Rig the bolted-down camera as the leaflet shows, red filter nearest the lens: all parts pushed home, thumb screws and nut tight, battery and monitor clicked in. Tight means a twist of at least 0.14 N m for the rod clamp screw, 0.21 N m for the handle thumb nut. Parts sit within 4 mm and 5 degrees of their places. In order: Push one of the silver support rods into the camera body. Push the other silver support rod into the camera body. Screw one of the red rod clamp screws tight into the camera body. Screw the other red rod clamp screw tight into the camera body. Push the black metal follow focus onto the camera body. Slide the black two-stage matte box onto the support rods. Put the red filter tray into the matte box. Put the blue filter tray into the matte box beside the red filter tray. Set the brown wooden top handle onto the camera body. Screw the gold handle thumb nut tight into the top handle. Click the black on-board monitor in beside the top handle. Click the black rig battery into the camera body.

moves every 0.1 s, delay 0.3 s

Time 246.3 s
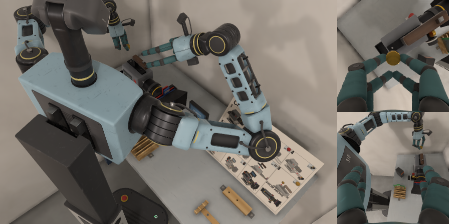C552 R494632410428554544562521575112t519434631i519566631m481566631r481434631e563661346 L445702507517598500507499400022t519519631i519481631m481493627r481507627e368644469

L502523495i497515495m500501500r500499500
Li497515495
L500504498501500499500t500490497i497516494m500502499r500498499
Li497515494r500498499
Lt500491497i497515494r500499499
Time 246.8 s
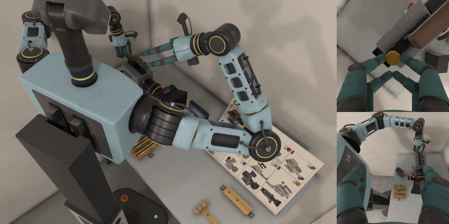C552 R494633410428554544562521575112t519434631i519566631m481566631r481434631e563661346 L447716508517599499495499400022t519519631i519481631m481493627r481507627e372649470

Li497514495m500501500
Li497515495
Li498516494m500502499r500498499
L500499498t500490497i498516494
Li498516494
Li498516494
Li498516494
Li498516494
Li498516494
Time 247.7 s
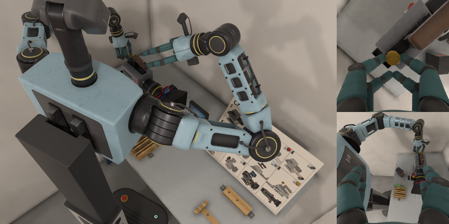C552 R494633410428554544562521575112t519434631i519566631m481566631r481434631e563661346 L447717507518598499495500400022t519519631i519481631m481493627r481507627e371650470

Li498516494
L499500499i498516494
L499502498500501500500i498516494
L499504498i498516494
L499506498i498516494
L499507498i498516494
L499507499i498516494
L499507499i498516494
L499498499i498516494
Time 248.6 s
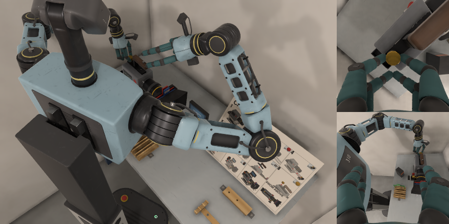C552 R494633410428554544562521575112t519434631i519566631m481566631r481434631e563661346 L447719507518598499494500400022t519519631i519481631m481493627r481507627e371650470

L498498499i498516494
Lt499491497i498516494
Li498516494
Li498516494
Lt500491497i498516494
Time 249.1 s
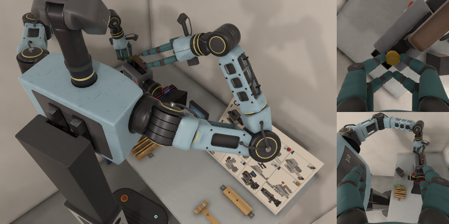C552 R495633410428554544562521575112t519434631i519566631m481566631r481434631e563661346 L447719507518598499494500400022t519519631i519481631m481493627r481507627e372650470

Lt500490497i498518494m500503499r500496499
L498500499i498518494
L498501499500503500500i498518493
L498500500500509500500i498517494m500502499r500498499
L499500502500515500500t500491497i498515494m500501499r500499499
L499500503500520500500t500492498i498515495r500500499
L499499503500523500500i498514495m500501500r500501500
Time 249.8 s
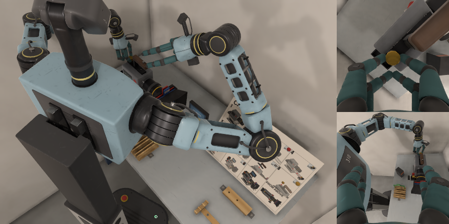C552 R495633410428554544562521575112t519434631i519566631m481566631r481434631e563661346 L447719507518598499493500400022t519519631i519481631m481493627r481506627e372650470

L500499503500524500500i498515495r500499500
L500498503500524500500t500491497i498516494
L500498503500523500500i498515494
L500497502500519500500t500492497i498514495m500500499r500499500
L500496501500512500500t499493498i498513496m500499500r500501500
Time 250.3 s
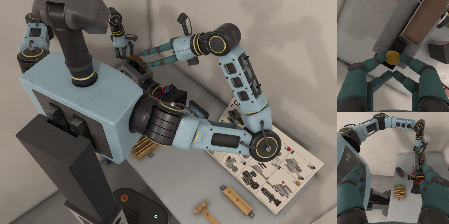C552 R495633410428554544562521575112t519434631i519566631m481566631r481434631e563661346 L447719509517598494467500406022t519519631i519481631m481493627r481508627e374651471

L499495500i498512496
Li498513496
Li498513495
Li498514495
Li498514495
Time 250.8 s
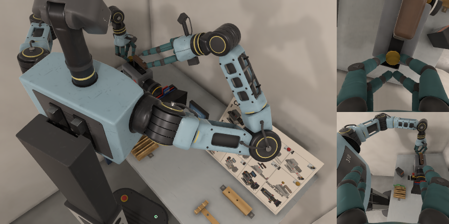C552 R495633410428554544562521575112t519434631i519566631m481566631r481434631e563661346 L448719510514598490445499416022t519519631i519481631m481492627r481508627e377651472

Li498514495
Lt500494498i499512496
L498500498t500498499i499505498
L498503495t500501500i500499500m500499500r500501500
L497504492t500501500m500498500r500502500
L497503488
L500502487500499500500i500502500m500499500r500501500
L504501488500496500500
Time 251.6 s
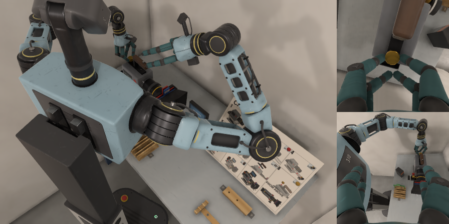C552 R495632410428554544562521575112t519434631i519566631m481566631r481434631e563661346 L448719509515598490445500416025t519520631i519478632m481492627r481508627e377651472

L511501491500495501500i500507499
L517501497499494501500i500509498
L513500509500493500500i500510498
L505500522500493500500t500499500i500505499m500497501r500503501
L491500525500493500500i500501500m500496501
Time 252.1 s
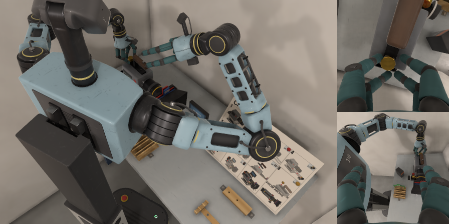C552 R494633410428554544562521575112t519434631i519566631m481566631r481434631e563661346 L449719506515599491449500414029t519520631i519475632m481490627r481510627e376651471

L480500521500493500500
L470500510501492500500
L465501499501492500500t498488497i500499500
L475502486t498484497
L491502474
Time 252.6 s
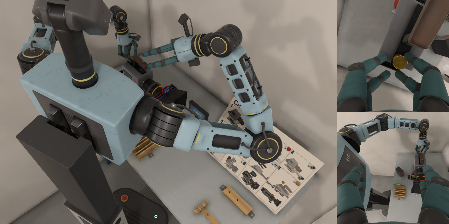C552 R495633409428554544562521575112t519434631i519566631m481566631r481434631e563661346 L451719511515598491456499410032t520529633i519481631m481488628r481512628e380652472

L509500470500499500500t500499500m500497501r500504501
L521498474t500503501m500495502r500505502e506498502
L529498487r500505502e521499507
L533499499i500511498
L522499513i500518497
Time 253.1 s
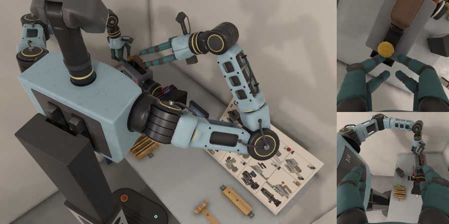C552 R493632411428554544562521575112t519434631i519566631m481566631r481434631e563661346 L443720507516599494464500407025t518517630i519475632m481486629r481514629e370651470

L506498525i500513498
L489499527i500504500m500499501r500501501
L477500522i500499501
L469501510
L465502499t499490498
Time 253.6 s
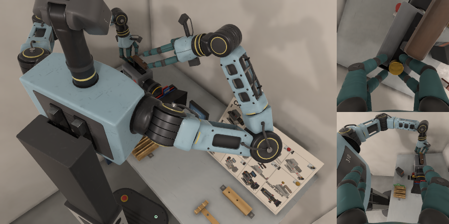C552 R495633410428554544562521575112t519434631i519566631m481566631r481434631e564661346 L452719509516599493463499407021t518520632i519483630m481482630r481518630e379651472

L475502487t498485497
L492501475i500499500
L510499471t500499500m500499500r500501500
L522498474
L529498486
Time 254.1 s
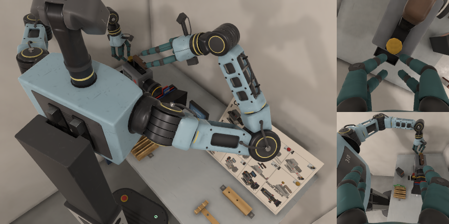C552 R494633411428554544562521575112t519434631i519566631m481566631r481434631e564661346 L442720510516598494463500407021t519518631i519481631m481481631r481518631e373651470

L533499498t500502500i500511498
L522500513t500501500i500518497
L506499525i500513497
L489500527i500503499
L477500522i500499500
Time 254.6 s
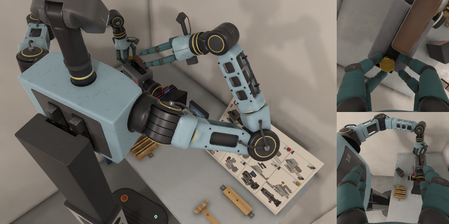C552 R494633410428554544562521575112t519434631i519566631m481566631r481434631e563661346 L451720505516598493464500407027t519519631i519476632m481481631r481519631e375652471

L469501510
L465501499t498490498
L476502487t498485497
L493501475i500499500
L510499471t500499500
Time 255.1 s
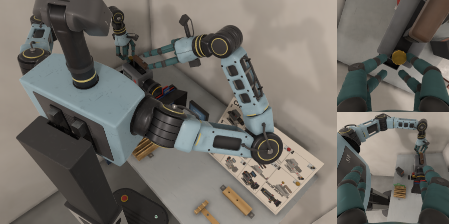C552 R495633409428553544562521575112t519434631i519566631m481566631r481434631e564661346 L446719512516599493463500407030t520528633i519482631m481481631r481519631e378652472

L521498474t500502500e507496503
L529498487t500503501e521499507
L534499498i500510499
L527499503i500518498
Li500514498
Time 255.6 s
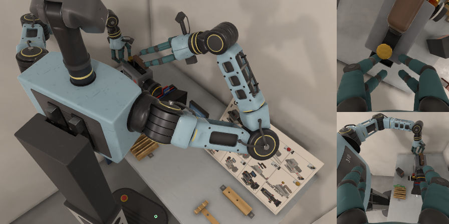C552 R493632411428554544562521575112t519434631i519566631m481566631r481434631e563661346 L444720506516598494465500406034t519518631i519468633m481481631r481519631e370651470

Li500504499
Li500499500
hold
hold
Lt501500499
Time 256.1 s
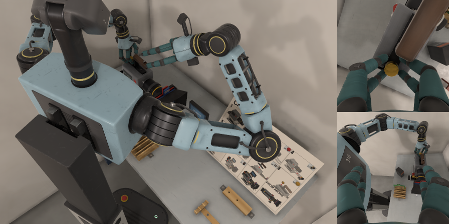C552 R494632410428554544562521575112t519434631i519566631m481566631r481434631e564661346 L452720506516598493463500407020t518520631i519483631m481480631r481519631e378651472

L501499499
L497499508
L493499519t501500500
L486499523
L479500520t500500501
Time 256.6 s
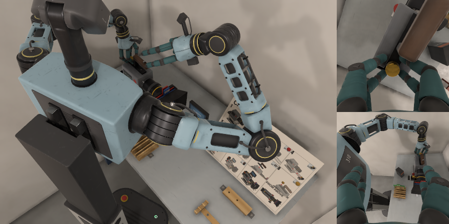C552 R494632410428554544562521575112t519434631i519566631m481566631r481434631e563661346 L453720507516598493463500407022t519520631i519481631m481480631r481519631e379652472

L470501509t499495499
L465501499t497489498
L473502488t497485497
L490502476t498489498
L509500471t500499500
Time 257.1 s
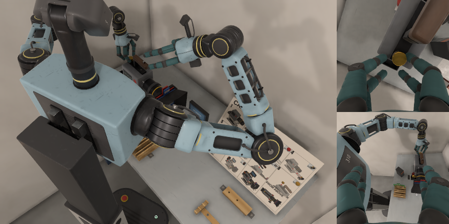C552 R496633409428553544562521575112t519434631i519566631m481566631r481434631e564661346 L447719511516599493463500407032t520529633i519481631m481480631r481519631e378652472

L522498474t500502501
L529498487t501504501
L535499498
L524499512i500517497
L507499524i500513497
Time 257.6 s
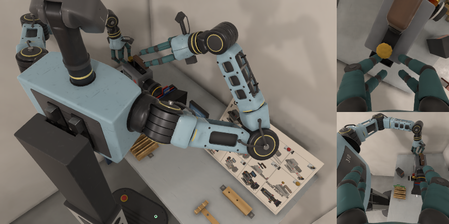C552 R493632411428554544562521575112t519434631i519566631m481566631r481434631e563661346 L444720506516598494465501406033t518518631i519468633m481480631r481519631e370651470

L489499527i500504499
L477500522i500499500
L469501510t499497499
L464501499t497491498
L475502487t498485497
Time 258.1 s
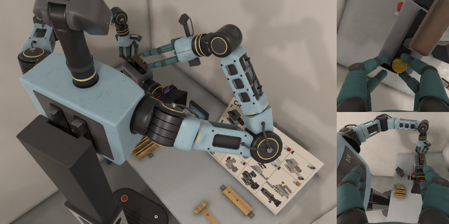C552 R495633409428554544562521575112t519434631i519566631m481566631r481434631e564661346 L452720511516598493463499407026t520525632i519483630m481480631r481519631e380652472

L492501475t499491498
L510500471t500499500
L522498475e506497502
L529498487t500503501
L534499498i500510499
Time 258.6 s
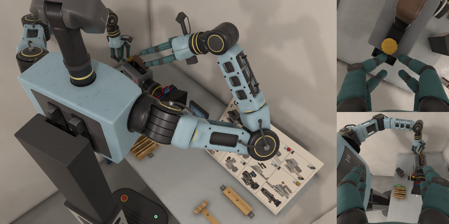C552 R494633411428554544562521575112t519434631i519566631m481566631r481434631e563661346 L442720508516598494463500407020t518517630i519481631m481480631r481519631e371652470

L524500512i500517498
L507499524i500514498
L489499527i500504499
L476500523i500499500
L469501510
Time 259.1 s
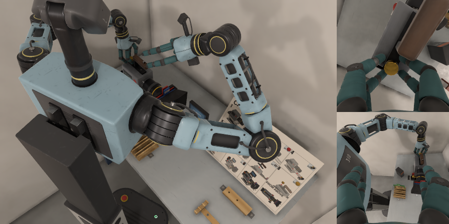C552 R495633410428554544562521575112t519434631i519566631m481566631r481434631e563661346 L452720507516599493463500407023t518519631i519480631m481480631r481519631e377652472

L465501499t498490498
L476502487t498485497
L492501475
L510499471t500499499
L521498474t500502500
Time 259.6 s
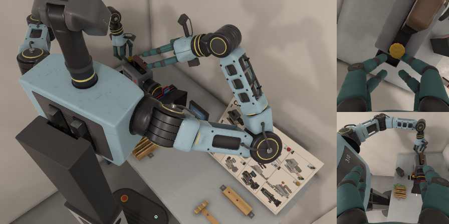C552 R495633409428554544562521575112t519434631i519566631m481566631r481434631e564661346 L445720512516598494463500407027t519524632i519481631m481480631r481520631e375652471

L529498487
L534499498i500510499
L524500512i500517498
L507499524i500513498
L489499527i500504499
